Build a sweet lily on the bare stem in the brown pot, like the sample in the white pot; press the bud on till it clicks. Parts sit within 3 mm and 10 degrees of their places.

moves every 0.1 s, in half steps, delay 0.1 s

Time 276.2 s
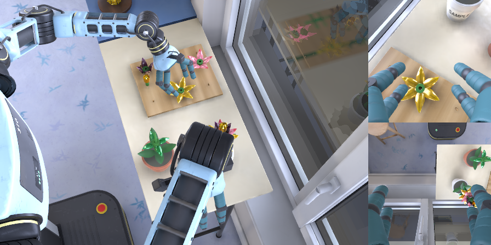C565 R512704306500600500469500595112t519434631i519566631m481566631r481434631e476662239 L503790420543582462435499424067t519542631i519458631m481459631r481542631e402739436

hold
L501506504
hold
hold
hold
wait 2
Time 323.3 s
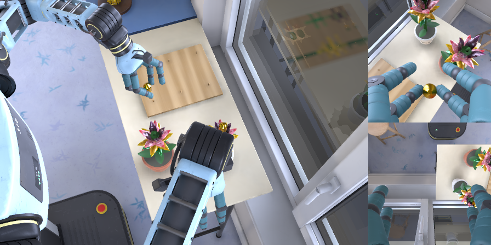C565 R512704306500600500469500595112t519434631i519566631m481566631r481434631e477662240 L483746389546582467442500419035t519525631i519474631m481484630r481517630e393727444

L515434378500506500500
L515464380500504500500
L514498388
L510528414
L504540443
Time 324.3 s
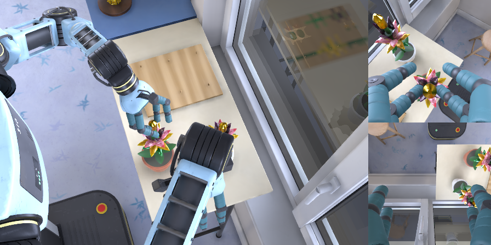C565 R512704306500600500469500595112t519434631i519566631m481566631r481434631e476662240 L487743361545582466439500420035t519525631i519474631m481484630r481517630e420735432

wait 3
L496498501
hold
L496500501
L498500501
hold
hold
L498500499
L498504499
L498506499
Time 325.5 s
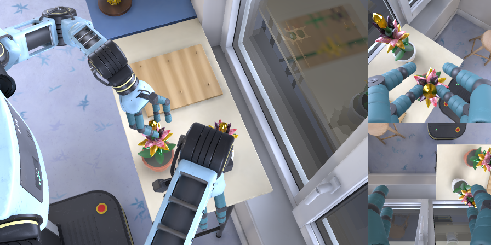C565 R512704306500600500469500595112t519434631i519566631m481566631r481434631e476662240 L487743361545582465439500420035t519525631i519474631m481484630r481517630e420735432

L500508500
L500508500
L498510499
L498510499e495510497
L498510499
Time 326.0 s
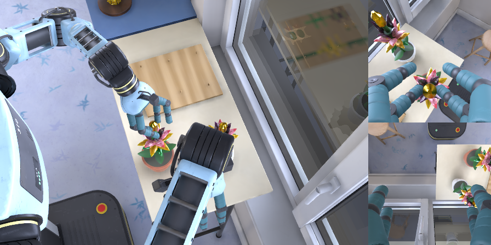C565 R512704306500600500469500595112t519434631i519566631m481566631r481434631e476662240 L487745361545582465439500420035t519525631i519474631m481484630r481517630e419735432

L498510499
L498510499
L498510499
L498510499
L496510499
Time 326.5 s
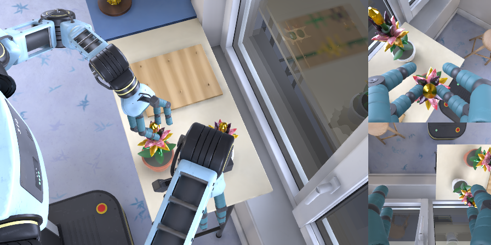C565 R512704306500600500469500595112t519434631i519566631m481566631r481434631e476662240 L487747361545582465439500421035t519525631i519474631m481484630r481517630e418737432

L496510499
hold
L498498499
hold
hold
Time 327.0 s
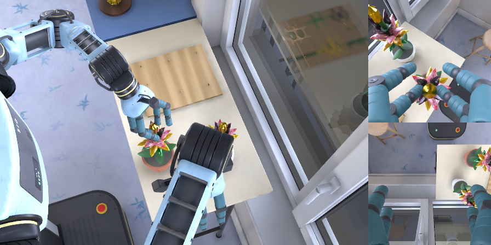C565 R512704306500600500469500595112t519434631i519566631m481566631r481434631e477662240 L487748361546582466439500420035t519525631i519474631m481484630r481516630e417737432

hold
hold
hold
Lm500507498r500493498
L496496501m500503499r500497499
L496492501t500501500i500499500m500499500r500501500
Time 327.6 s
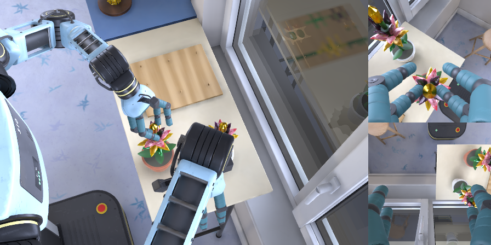C565 R512704306500600500469500595112t519434631i519566631m481566631r481434631e476662240 L487748361545582465439500420035t519525631i519474631m481484630r481517630e418737432

L496488501t500503500i500497500m500497500r500503500
L496486501m500497500r500503500
L496486501t500501500i500499500
Lm500493500r500507500
Lm500492500r500507500
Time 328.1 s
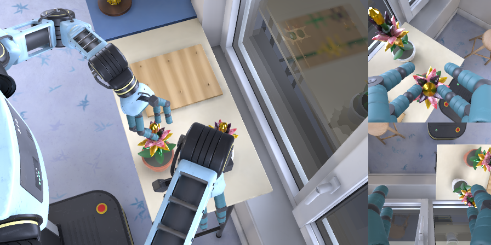C565 R512704306500600500469500595112t519434631i519566631m481566631r481434631e476662240 L487746361546582465439500420040t519528631i519472631m481480630r481520630e418736432

hold
L498498499r500504500
Lm500498501r500502501
hold
Lm500504501r500497501
Lm500506500r500493499
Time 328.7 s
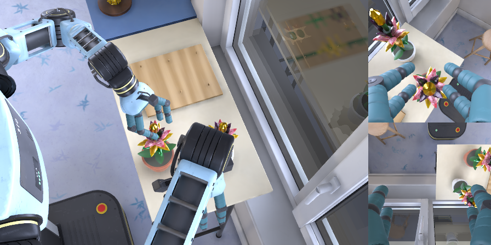C565 R512704306500600500469500595112t519434631i519566631m481566631r481434631e476662240 L487746361545582465439500420039t519528631i519472631m481472631r481528631e418736432

Lm500508498r500492498
Lm500508498r500492498
Lm500507498r500494499
Lm500506499r500495499
Lm500505499r500495499
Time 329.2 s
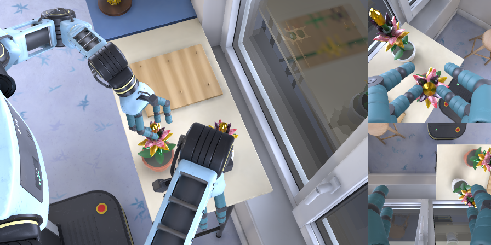C565 R512704306500600500469500595112t519434631i519566631m481566631r481434631e476662240 L487746361545582465439500420039t519528631i519472631m481482629r481518629e418736432

Lm500505499r500495499
Lm500505499r500495499
Lm500505499
Lr500496500
hold
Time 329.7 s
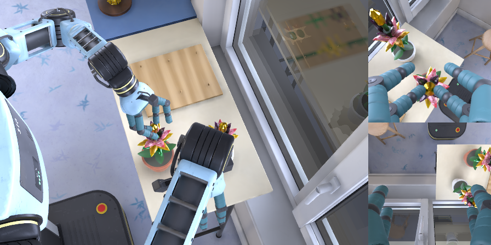C565 R512704306500600500469500595112t519434631i519566631m481566631r481434631e476662240 L487746361545582465439500420039t519528631i519472631m481487629r481514629e418736432

hold
L498502499
L498506499
L498510499
L498514499
L501516498
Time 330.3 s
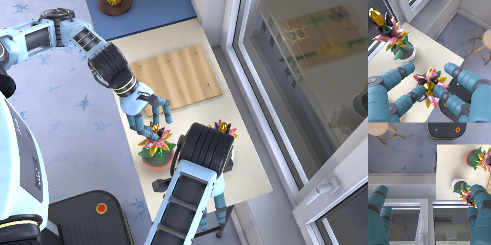C565 R512704306500600500469500595112t519434631i519566631m481566631r481434631e477662240 L487746361546582465439500420039t519528631i519472631m481487629r481514630e418736432

L501518498
L502518499
hold
hold
hold
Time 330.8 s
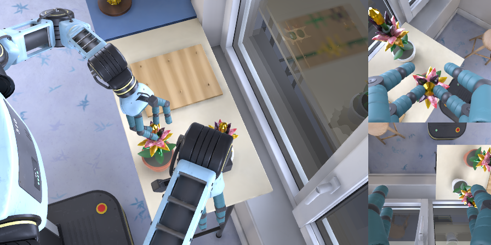C565 R512704306500600500469500595112t519434631i519566631m481566631r481434631e477662240 L487747361546582466439501421039t519528631i519472631m481486629r481513629e418736432

L500506500m500502500r500498500
L498496501m500500501r500500501
L495484505t500502500i500498500m500498500r500502500
L493470513t500505500i500495500m500496500r500504500
L485454533497500495500t500502500i500498500m500496500r500504500
L479446559494502492500m500490501r500511501
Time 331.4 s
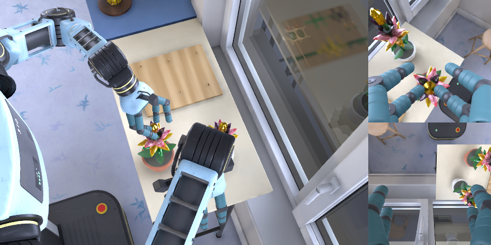C565 R512704306499600500469500595112t519434631i519566631m481566631r481434631e477662240 L487745362545582466439500420043t519530631i519470631m481484629r481515629e418735433

L474448584489502485500i500501500m500489501r500512501
L473458605486500482500m500491501r500510501e374468556
L475468613485500480500m500494501r500506501
L475476611485500480500
L480482594490500483500m500498501
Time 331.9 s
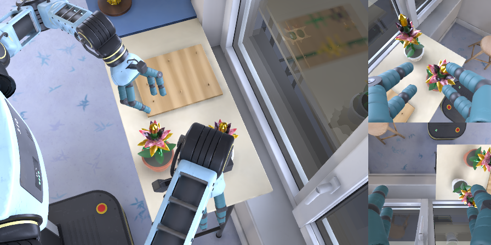C565 R512704306499600500469500595112t519434631i519566631m481566631r481434631e476662239 L482736378552575460439500421044t519530631i519470631m481472630r481528631e401730442

L483486572493500488500r500501500
L491490543r500501500
L494496521
L498498508
hold
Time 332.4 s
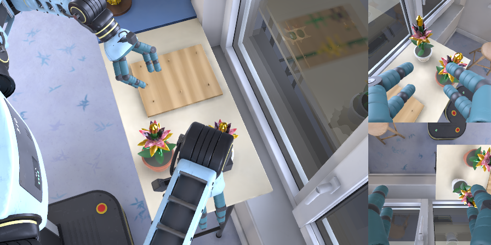C565 R512704306500600500469500595112t519434631i519566631m481566631r481434631e477662240 L480733391558568455439500421044t519530631i519470631m481470631r481530631e383721446

hold
hold
hold
hold
hold
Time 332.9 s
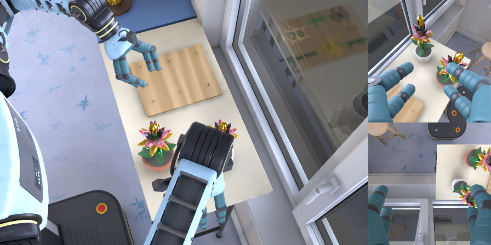C565 R512704306500600500469500595112t519434631i519566631m481566631r481434631e477662240 L480733392558568455439500421044t519530631i519470631m481470631r481530631e382720446

hold
hold
hold
hold
hold
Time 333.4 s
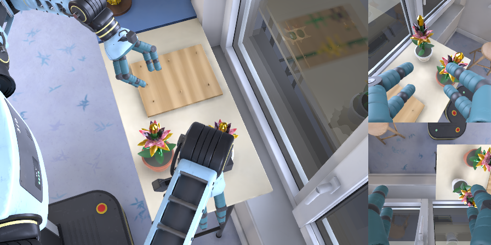C565 R512704306500600500469500595112t519434631i519566631m481566631r481434631e477662240 L480733392558568455439500421044t519530631i519470631m481470631r481530631e382720446

done
